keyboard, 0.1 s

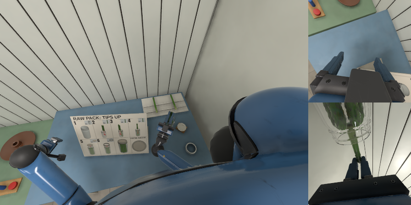R 105 626 374, 38 -36 86, -91 0 40, 13. L -536 642 169, -37 87 33, 42 -16 89, 94. Base. Camera 830, 0 80 60, 100 0 0

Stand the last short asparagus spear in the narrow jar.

R> f9 x4
